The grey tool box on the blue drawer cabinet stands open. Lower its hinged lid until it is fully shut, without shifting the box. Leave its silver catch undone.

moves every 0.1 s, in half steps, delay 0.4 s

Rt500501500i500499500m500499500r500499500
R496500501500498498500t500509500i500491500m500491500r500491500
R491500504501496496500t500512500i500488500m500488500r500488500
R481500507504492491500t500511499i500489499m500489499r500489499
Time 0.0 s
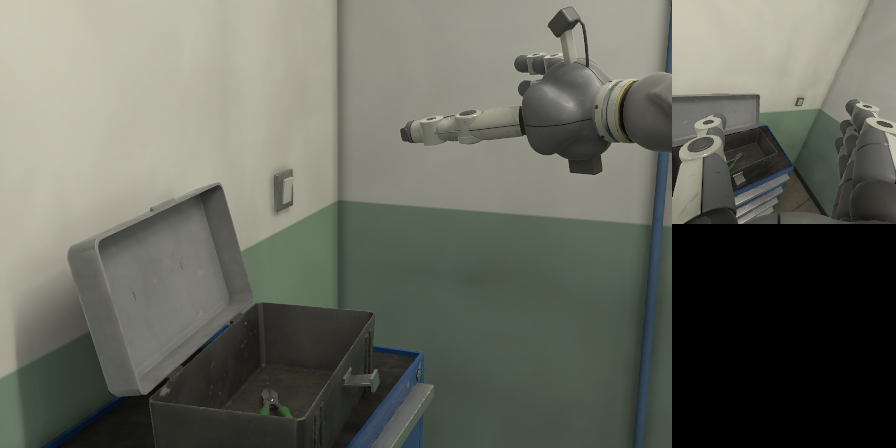C515 R541527489441507581578480559152t500408676i530590678m500590678r470590678e661535375

R470502512506488487500t500508499i500490499m500490499r500490499
R462502513507484482500t500507500i500489500m500489500r500489500
R458500514509482482500t500506500i500488500m500488500r500488500
R456500516509482480500t500507500i500488500m500488500r500488500
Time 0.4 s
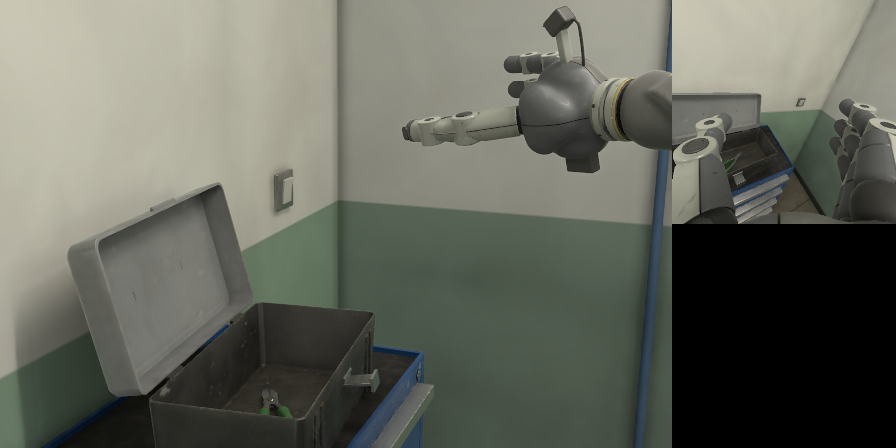C515 R540527490440508579576477560139t500417677i530580679m500580679r470580679e660532375

R452502517508480478500t500507499i500488500m500488500r500488500e442354541
R450502517508478478500t500508499i500488500m500488500r500488500
R448500517508478478500t500509499i500488500m500488500r500488500
R446500516510478476500t500510500i500488500m500488500r500488500
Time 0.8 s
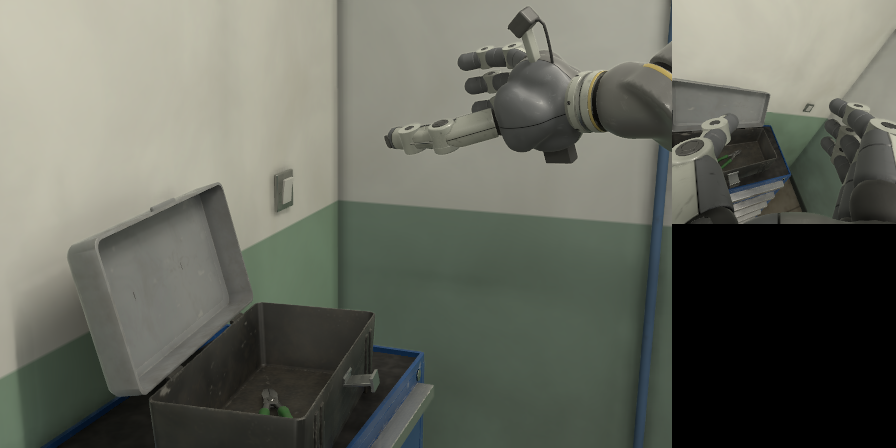C515 R531527492432512573565463567117t500426676i530566678m500566678r470566678e652510376

R444502518510476476500t500511500i500489500m500489500r500489500
R445504520508476476500t500511500i500495500m500495500r500495500
R445504520508478476500t500511500i500496500m500496500r500496500
R444502518510478476500t500510500
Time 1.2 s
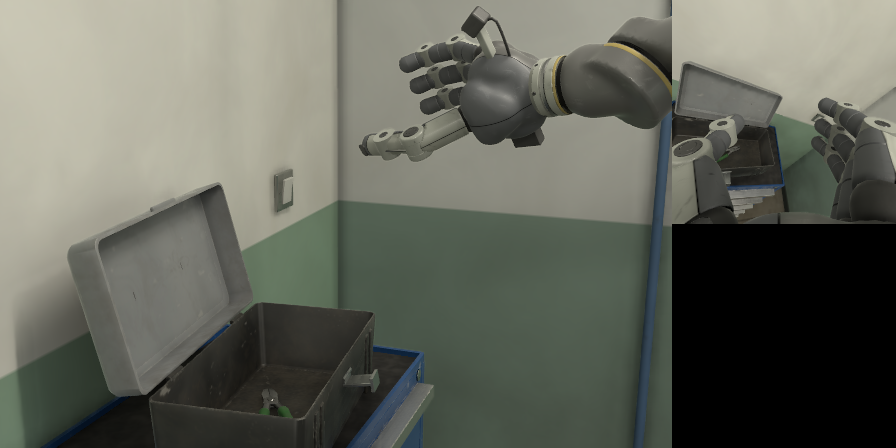C515 R519528496424520562546449572094t500435676i530551678m500551678r470551678e639481387

R446502516510476474500t500502500
R446504518510476474500t500511499i500493499m500493499r500493499
R445504520508476474500t500505500i500499500m500499500r500499500
R444506518508478476500t500505500i500501500m500501500r500501500
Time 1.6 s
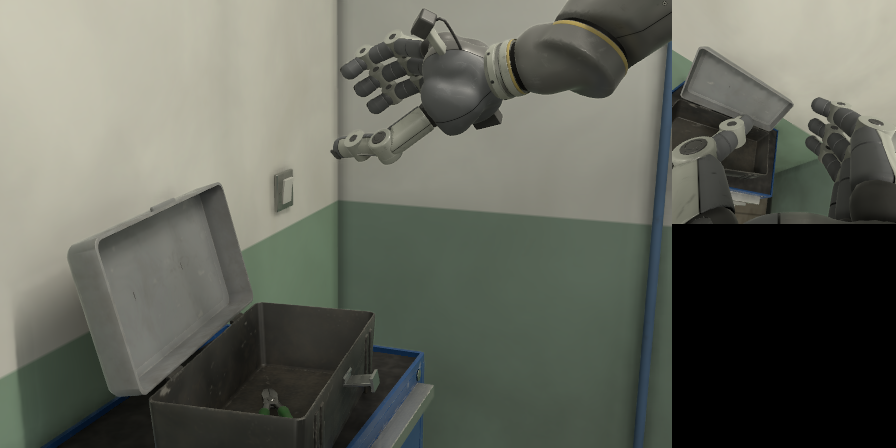C515 R507529500419530551523436574074t500447676i530544678m500544678r470544678e627461404

R450506517508480478500
R456506514508480478500
R462504513507484481500
R468504512505486485500
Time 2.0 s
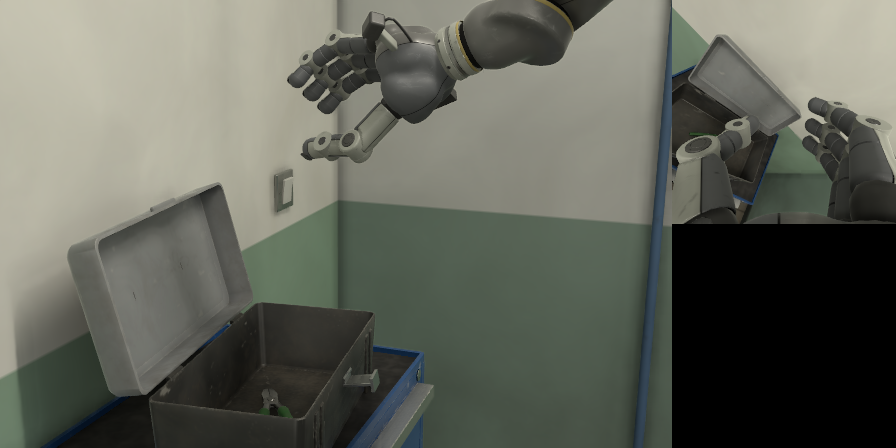C515 R494530504418542539497429570062t500454675i530540678m500540678r470540678e618448425

R473506507504488487500
R475506507504488487500
R475506509504490487500
R477504508502492489500
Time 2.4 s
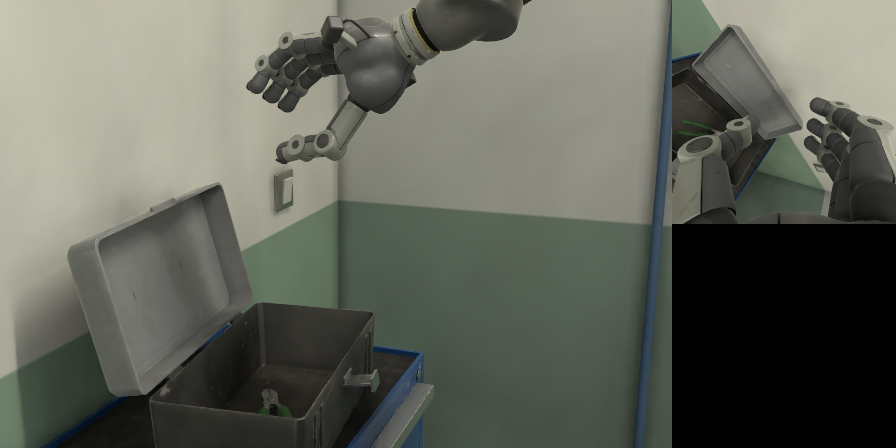C515 R484532507421552532477426564064t500455676i530542678m500542678r470542678e613442444

R481506506503490491500
R483504505503490491500
R483506505503492491500
R479506506504492491500
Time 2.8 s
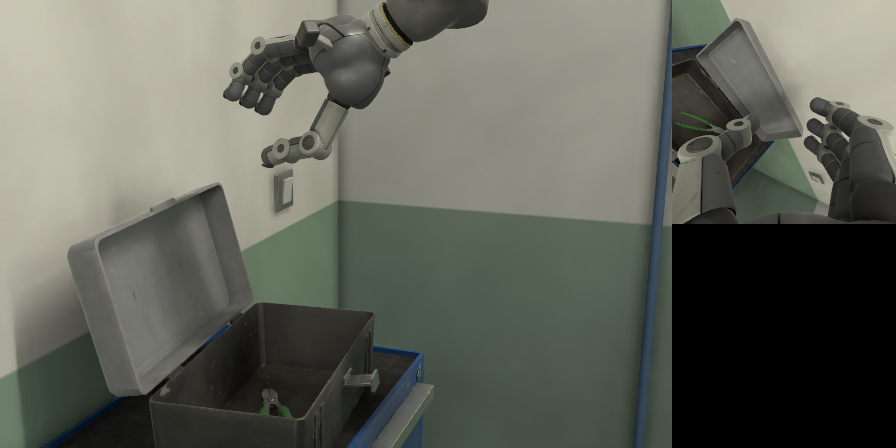C515 R478533509424559527465427559064t500455676i530542678m500542678r470542678e610440458

R474508505504490489500
R473508507504488487500
R474508511504488487500
R469514510506486487500e472526548
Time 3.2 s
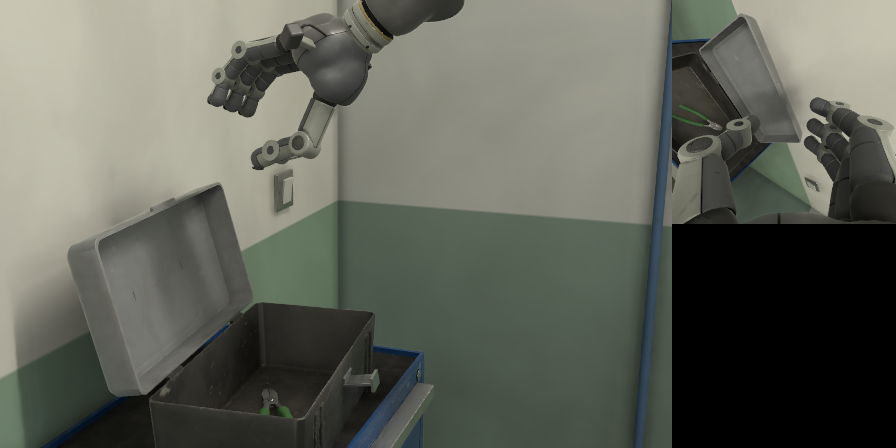C515 R474534510426563524457428554064t500455676i530542678m500542678r470542678e608440472

R457520508507482482500e460538548
R451526511508478478500e449552554
R452530517510476476500e446560550
R456532514510478476500e444564539
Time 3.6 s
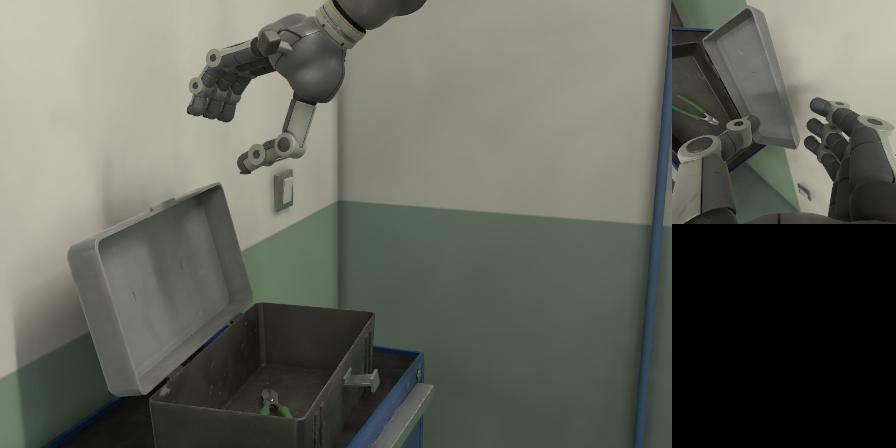C515 R468536512431569521445431547064t500455676i530542678m500542678r470542678e604443486

R465530508509482480500
R474528505507484484500
R484520503504490491500
R492510501503496495500
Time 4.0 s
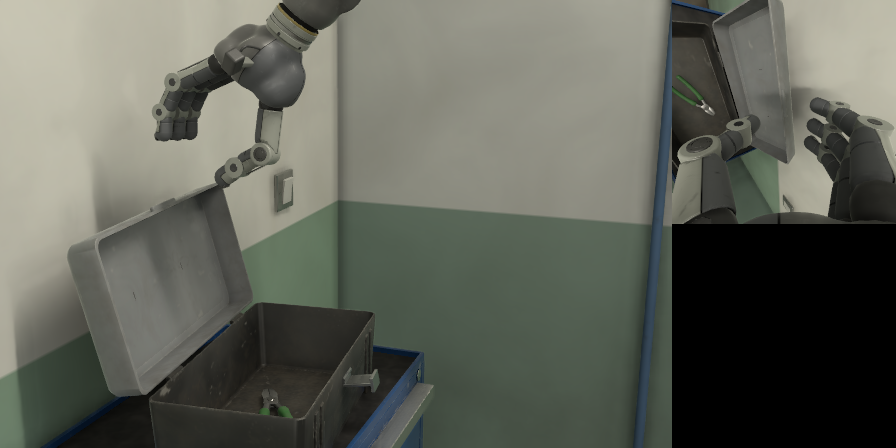C515 R458542515441579515427440532064t500455676i530542678m500542678r470542678e594454497

R498502500
hold
hold
hold
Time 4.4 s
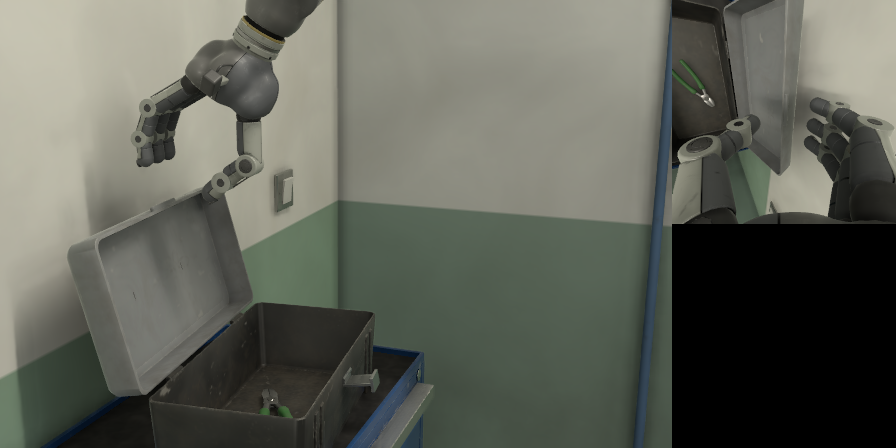C515 R453548516449585514418447523064t500455676i530542678m500542678r470542678e584465500

R494508501
R487518504
R475534509
R467548510
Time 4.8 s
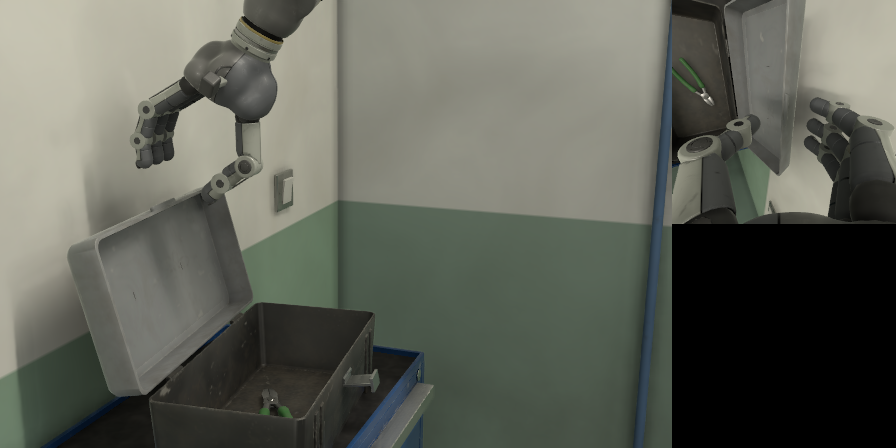C515 R453548516449585514418447522064t500455676i530542678m500542678r470542678e584466500

R467554510
R469552508
R471544507
R475540507
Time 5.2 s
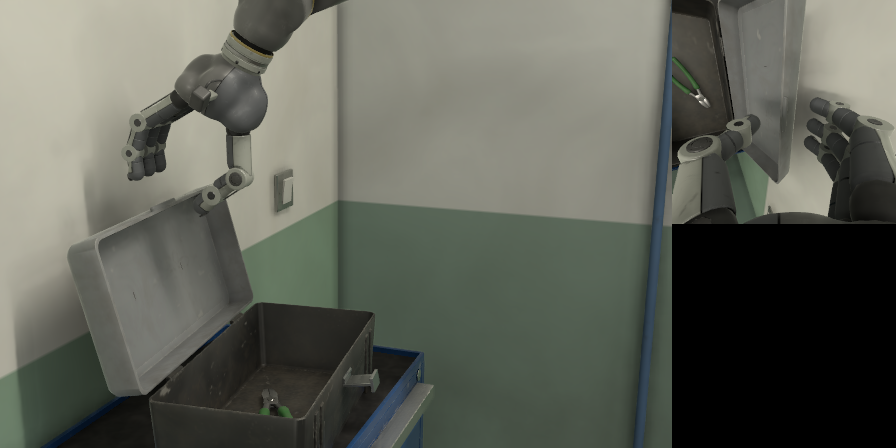C515 R448554518449585514418447522064t500455676i530542678m500542678r470542678e580470500

R485538505
R496534501
R511518496
R525504493
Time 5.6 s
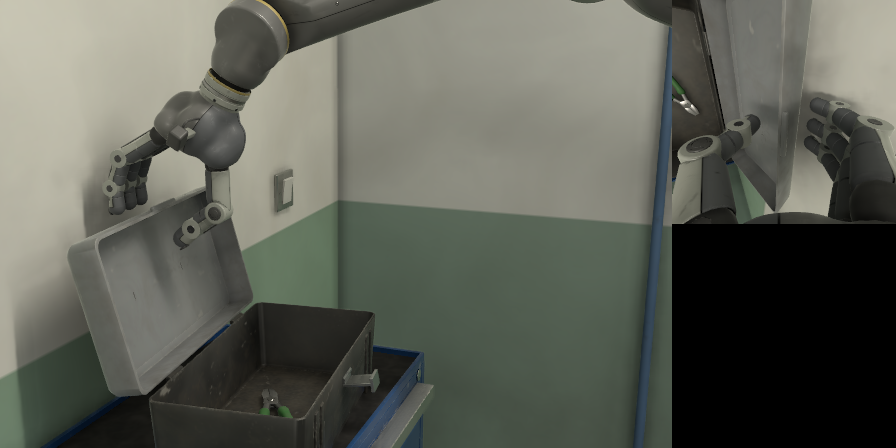C515 R441565519449585514418447522064t500455676i530542678m500542678r470542678e573483500

R535488492500500500500
R543478490499500496500
R554470486497500494500
R564464484497500492500e542440509
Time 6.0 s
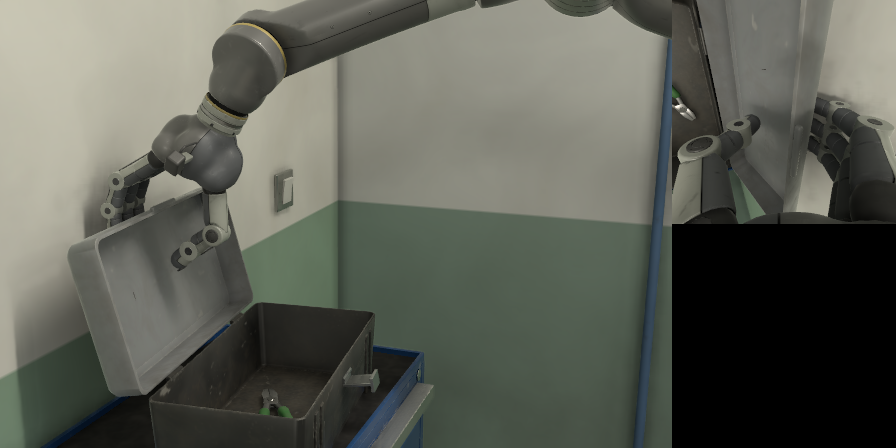C515 R442571519449585514418447522064t500455676i530542678m500542678r470542678e571487500

R572466481499500492500
R576472480499500492500
R575482478
R574494481
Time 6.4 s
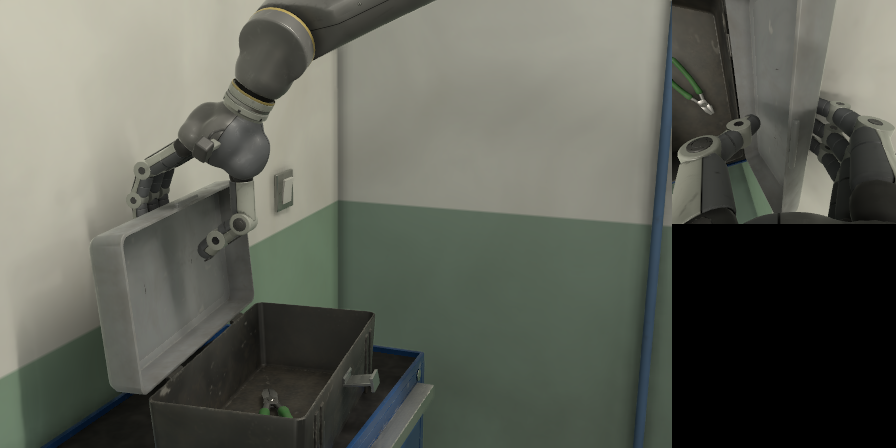C515 R452566517451586513417449522065t500455676i530543678m500543678r470543678e578475501

R572512483501500504500
R568528482504500509500
R562540481504500513500
R556546484505500515500
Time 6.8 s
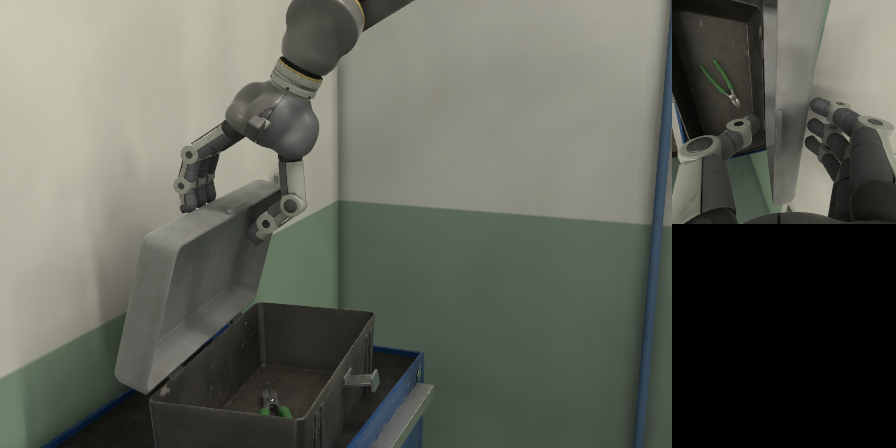C515 R469561512454588512415452523065t500455676i530543678m500543678r470543678e589460500

R545542488502500514500
R529532491502500510500
R519526494501500508500t500502500
R517524495501500508500
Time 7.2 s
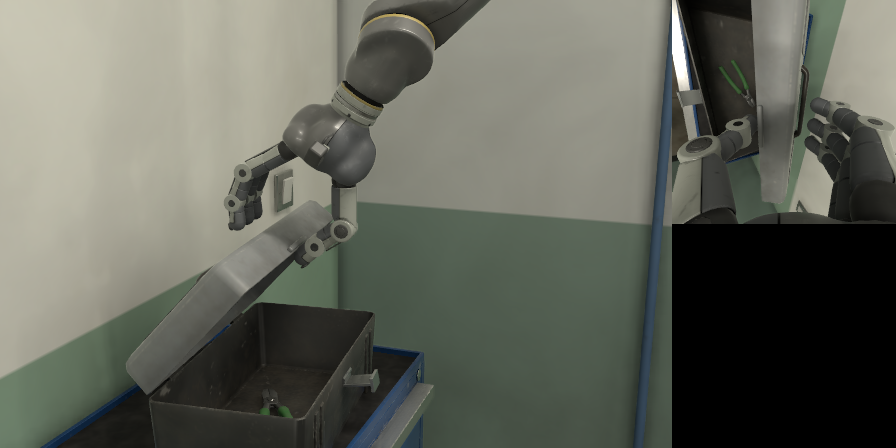C515 R484568508446583515420445521066t500454676i530543678m500543678r470543678e598450493

R519522494504500509500t500503500
R517522495504500509500
R519528493504500509500
R525546493505500515500t500504500
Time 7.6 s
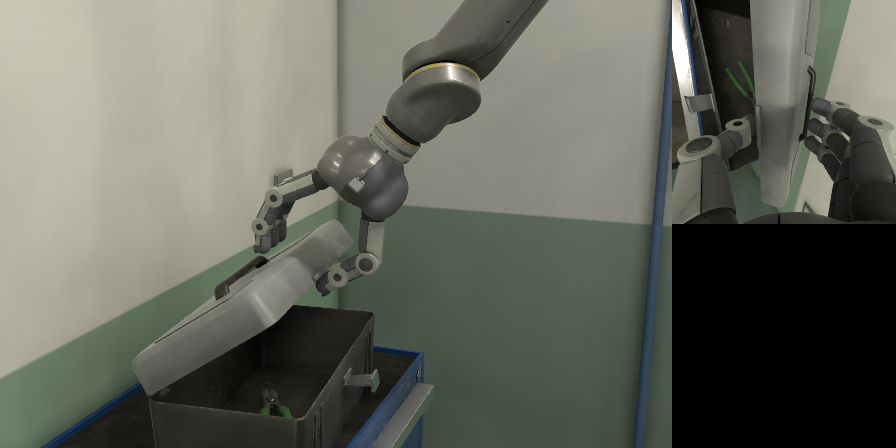C515 R490575507440578515424438520066t500454676i530543678m500543678r470543678e597448479

R527554493506502519500
R519542494505502515500
R510524498503500508500
Rt500504499
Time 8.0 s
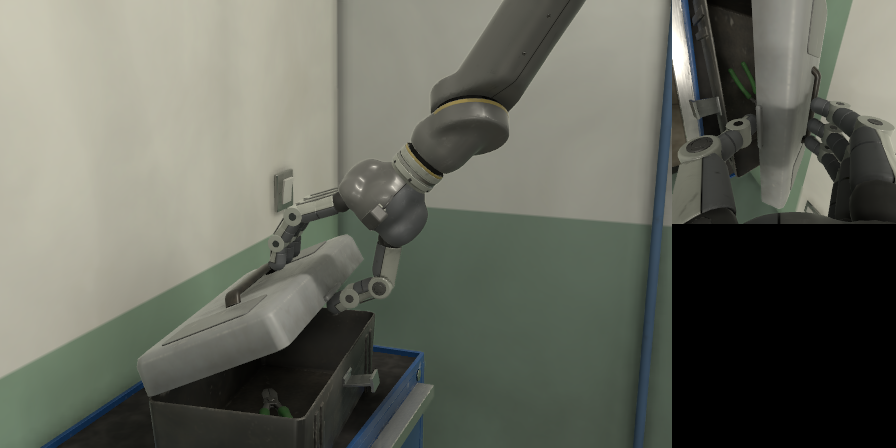C515 R494582505433573517430431519066t500454676i530543678m500543678r470543678e593451465

hold
R500500500500500500500
hold
R502498500
